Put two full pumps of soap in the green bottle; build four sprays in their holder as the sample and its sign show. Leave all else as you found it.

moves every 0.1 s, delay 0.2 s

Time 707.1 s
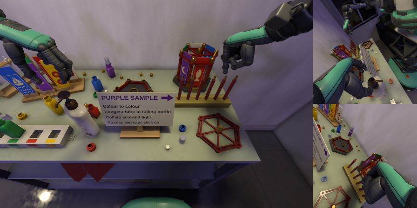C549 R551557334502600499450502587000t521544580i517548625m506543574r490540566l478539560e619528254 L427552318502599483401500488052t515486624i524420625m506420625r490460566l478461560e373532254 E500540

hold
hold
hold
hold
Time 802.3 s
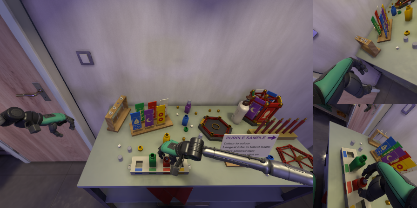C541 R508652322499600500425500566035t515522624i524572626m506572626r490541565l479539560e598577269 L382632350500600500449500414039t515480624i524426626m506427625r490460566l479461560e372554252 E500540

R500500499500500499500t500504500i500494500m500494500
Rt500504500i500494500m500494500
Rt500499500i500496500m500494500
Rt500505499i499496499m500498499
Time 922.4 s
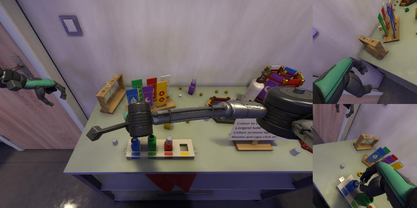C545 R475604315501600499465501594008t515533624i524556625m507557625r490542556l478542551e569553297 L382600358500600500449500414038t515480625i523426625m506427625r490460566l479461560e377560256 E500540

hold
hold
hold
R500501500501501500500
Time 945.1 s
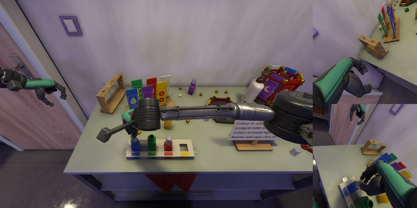C545 R474604315499600496446503584002t515538624i524557625m506553626r490540566l479539560e573554296 L382600358500600500449500414038t515480625i523426625m506427625r490460566l479461560e377560256 E500540

R500506500t500503499i499498499m500498499r500500499e497498501
R501508500t500508497i499496498m500496498r500501498l500500498
R501511500t501514494i498494497m500494497r500500497l500500497
R501513500t501515494m499493497r500500497
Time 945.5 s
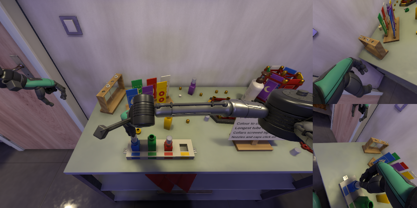C545 R473605316503600494446506584000t516541625i524552625m506550625r490540566l479539560e571553297 L382600358500600500449500414038t515480625i523426625m506427625r490460566l479461560e377561256 E500540

R502515501r500500497l501500497
R502516501r500500497
R500501501r500500497l501501498
Rr500500497l500501498
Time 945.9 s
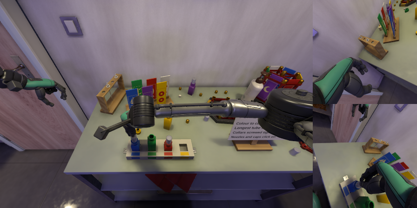C545 R473605316502600495446506584000t516543623i524552625m505548624r490540562l479539556e571554297 L382600358500600501449501414038t515480625i523426625m506427625r490460566l479461560e377561257 E500540

R500501502m501496498l500500498
Rr500501497l500500498 L500499500
R501501499l500501498
Rm499495498l500501498
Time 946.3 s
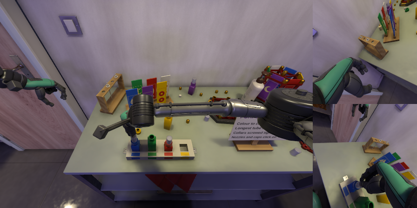C545 R473605316503600494446507584000t516544623i524552625m506548624r490540559l479540554e571554296 L382600358500600500449500414038t515480625i523426625m506427625r490460566l479461560e377561256 E500540

Rr500501499
R501499500t500511496
R506489501t500503498i499500499m500503499r500500501l500500501
R512479502t499488501i501512501m501516501r500501504l501498503
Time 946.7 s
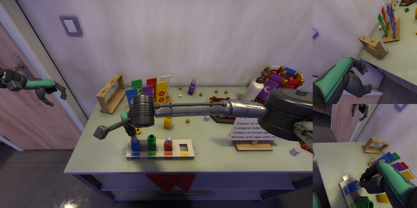C545 R473605316503600494446507584000t516544623i524552625m506547624r490541557l478541552e571554297 L382600358500600500449500414038t515480625i523426625m506427625r490460566l479461560e377561256 E500540

R527477506t499478501i502517501m501523501r500499505l500499504
R541481510t499477501i500519500m500521501l500499504e539486487
R548482513i499512500m500513500r500498504e544486482
R550483513501501500500t500494500e544487478
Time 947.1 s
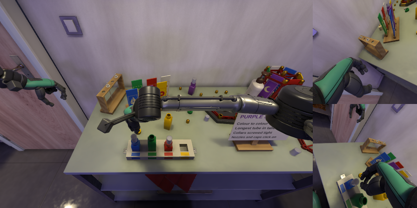C545 R479599317503600494446507584011t516535624i524561625m506561625r490541560l479540554e577551295 L382600358500600500449500414038t515480625i523426625m506427625r490460566l479461560e377561256 E500540

R550483513r500500502l501500502
R549482513r500500502
R549483513500500500500
R550483513r500500501l500500502
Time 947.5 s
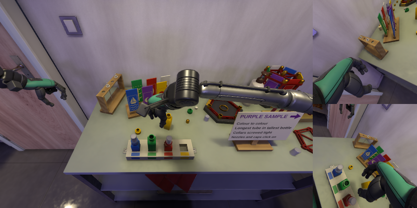C545 R502590323503600496447505585038t515520624i523573625m506573625r490540564l479539557e599544283 L382600358500600500449500414038t515480625i523426625m506427625r490460566l479461560e377561256 E500540

R550483512500501500500
R549483512e525488468
R549483513501501500500
R549482513
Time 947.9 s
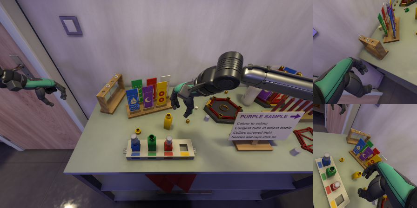C545 R523583328502600496448505585038t515520624i523573625m506573625r490540566l479539560e612540269 L382600358500600500449500414038t515480625i523426625m506427625r490460566l479461560e377560256 E500540

R549484512
R549483513
R549483513
R549483512501501500500
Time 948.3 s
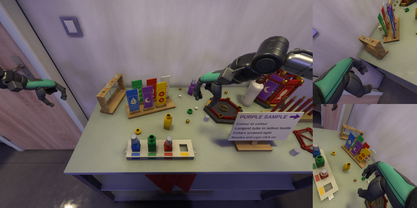C545 R544576334502600497448504585038t515520624i523573625m506573625r490540566l479539560e619537257 L382600358500600500449500414038t515480625i523426625m506427625r490460566l479461560e377561256 E500540

R549483512
R549483512
R549483512
R549483512500501500500
